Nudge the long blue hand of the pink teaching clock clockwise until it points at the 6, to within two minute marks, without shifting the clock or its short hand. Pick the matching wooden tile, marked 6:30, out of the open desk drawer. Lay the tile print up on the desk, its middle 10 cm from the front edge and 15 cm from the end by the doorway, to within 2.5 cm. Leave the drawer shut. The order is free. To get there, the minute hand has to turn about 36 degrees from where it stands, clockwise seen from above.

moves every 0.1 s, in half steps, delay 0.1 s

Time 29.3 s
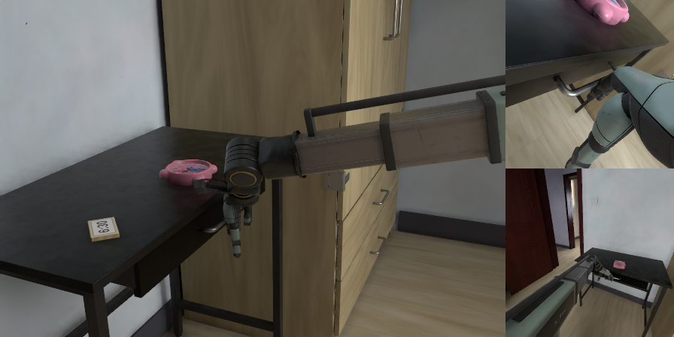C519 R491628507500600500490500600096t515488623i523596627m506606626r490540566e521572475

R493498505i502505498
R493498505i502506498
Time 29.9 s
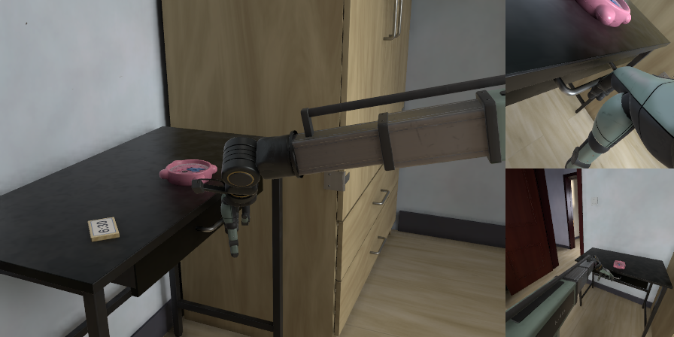C519 R490628508500600500490500600096t515487623i523601626m506606626r490540566e520572475

R503498501i503504498
Ri503505498
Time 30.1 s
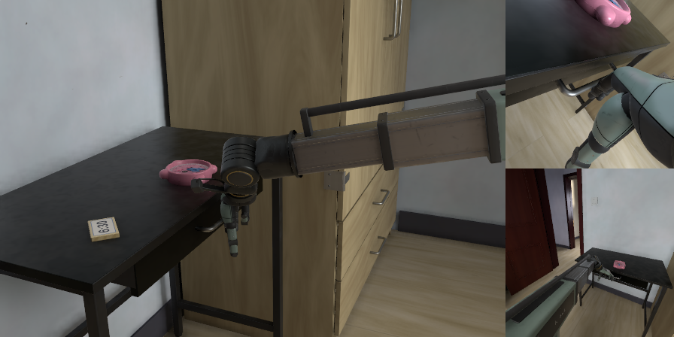C519 R490628508500600500491500600096t515487623i523598626m506606626r490540566e520572475

Ri502505498
Ri502504499
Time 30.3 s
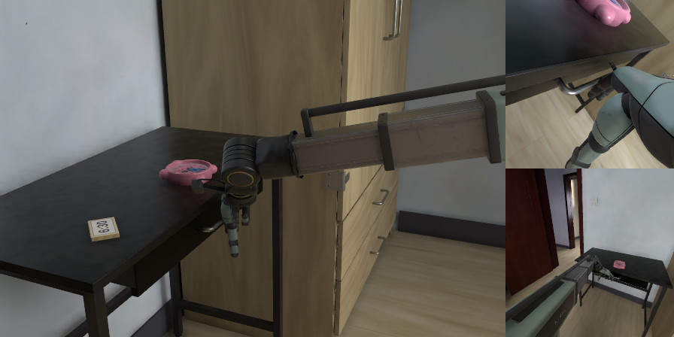C519 R490628508500600500491500600096t515487623i524599625m506606626r490540566e520572475

Ri502503499
Ri501502500
R504494500i501501500
R514494496i501500500
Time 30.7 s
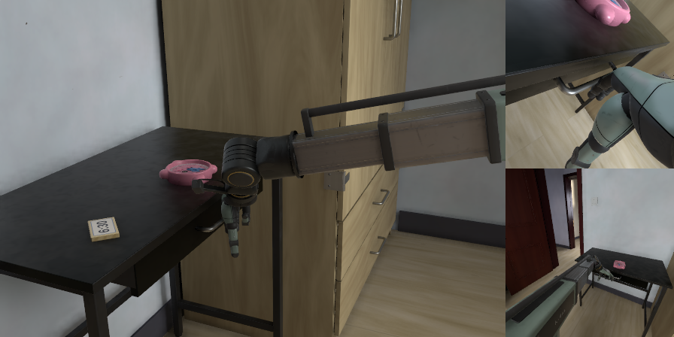C519 R490628508500600500491500600096t515487623i524600626m506606626r490540566e520572475

R530486489i501499500
R550480481i500501500
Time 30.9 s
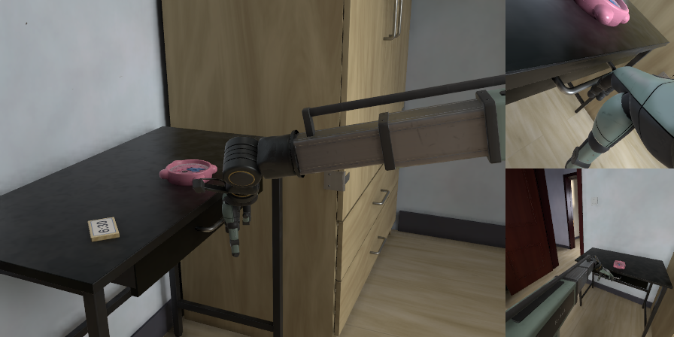C519 R491627507500600500490500600096t515487623i525599625m506606626r490540566e522571474

R561462476i499504500
R566444472i499505499
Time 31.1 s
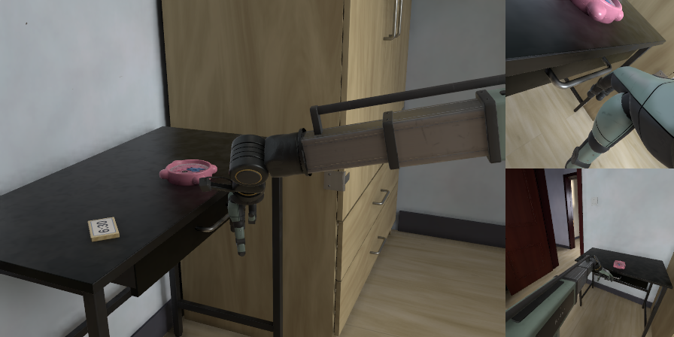C519 R496625505500600500490500600096t515487623i525602625m506606626r490540566e527569473

R563428473i499504499
R555422476
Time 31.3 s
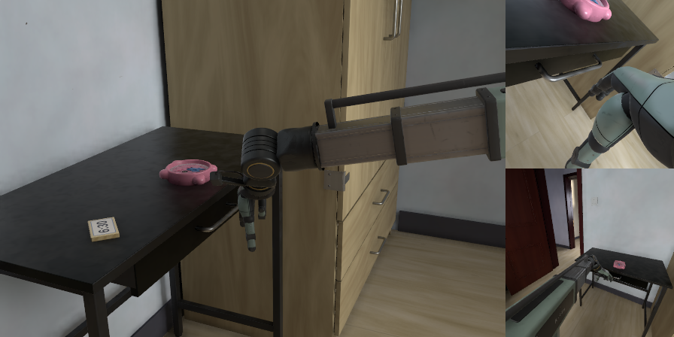C519 R500622503500600500490500600096t515487623i524604625m506606626r490540566e529567472

R541432485
R528448490
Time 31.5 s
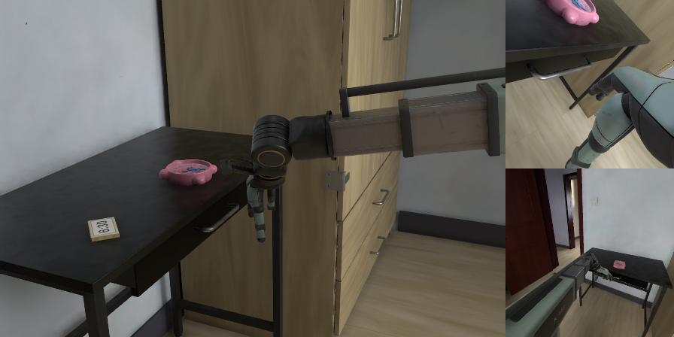C519 R505614501500600500490500600096t515487623i524606624m506606626r490540566e536560469

R517468495
hold
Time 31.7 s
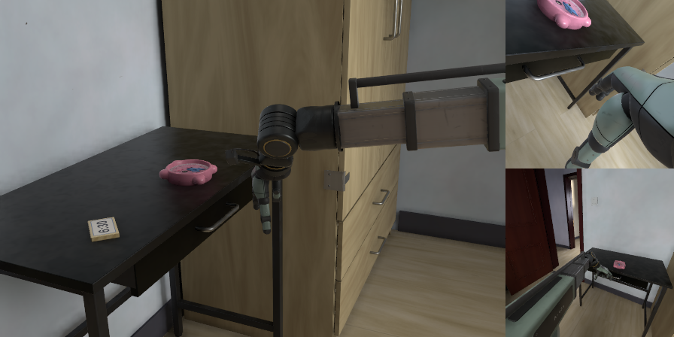C519 R507611500500600500490500600096t515487623i524606624m506606626r490540566e537557468

hold
hold
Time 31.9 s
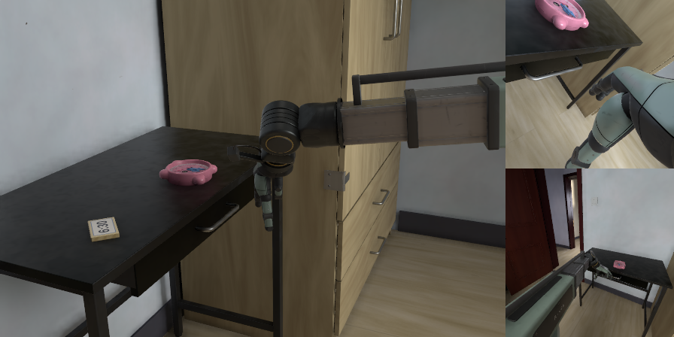C519 R507610500500600500490500600096t515487623i524606624m506606626r490540566e538556468

hold
hold
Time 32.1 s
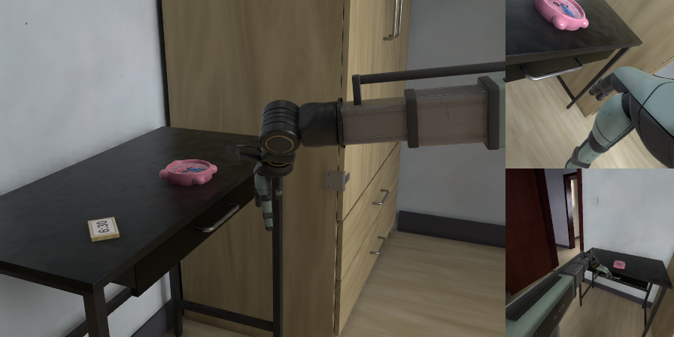C519 R507610500500600500490500600096t515487623i524606624m506606626r490540566e538556468

hold
hold
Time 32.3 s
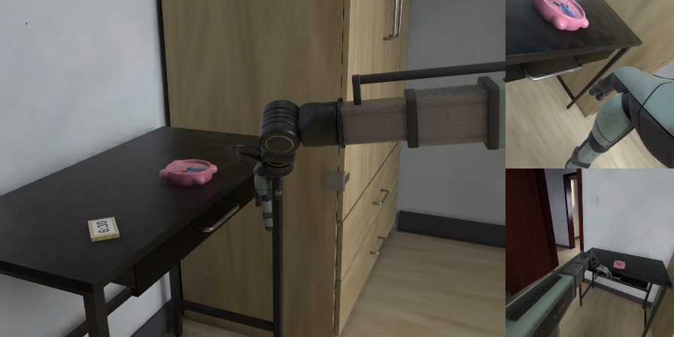C519 R507610500500600500490500600096t515487623i524606624m506606626r490540566e538556468

hold
hold
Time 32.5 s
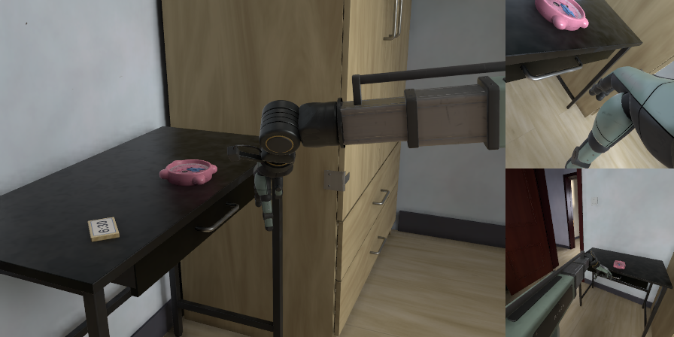C519 R507610500500600500490500600096t515487623i524606624m506606626r490540566e538556468

hold
hold
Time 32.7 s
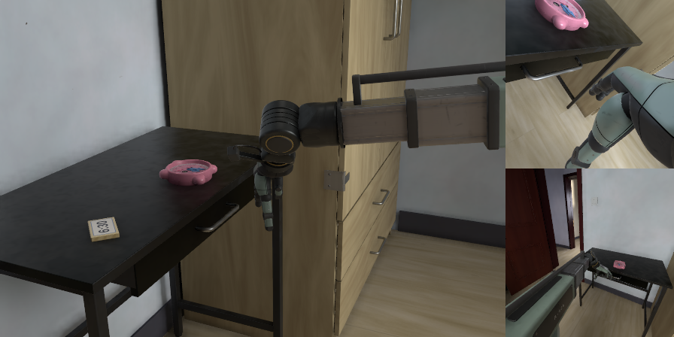C519 R507610500500600500490500600096t515487623i524606624m506606626r490540566e538556468

hold
hold
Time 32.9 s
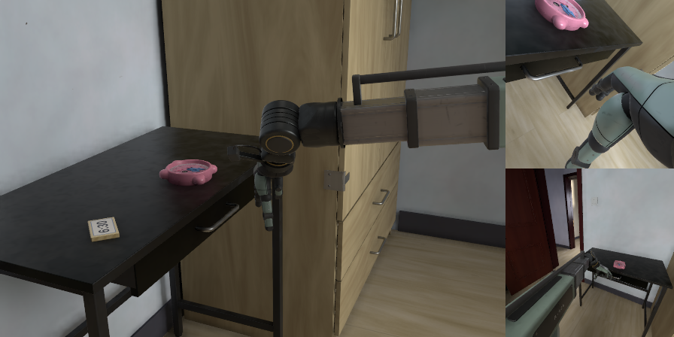C519 R507610500500600500490500600096t515487623i524606624m506606626r490540566e538556468

hold
hold
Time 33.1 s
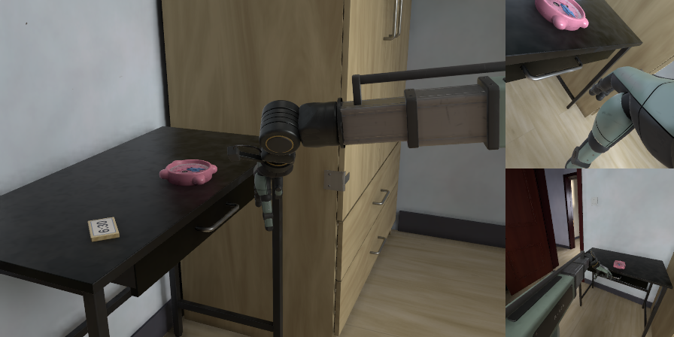C519 R507610500500600500490500600096t515487623i524606624m506606626r490540566e538556468

hold
hold
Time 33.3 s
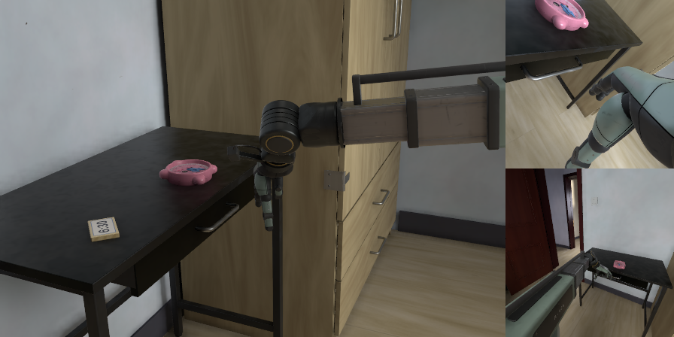C519 R507610500500600500490500600096t515487623i524606624m506606626r490540566e538556468

done
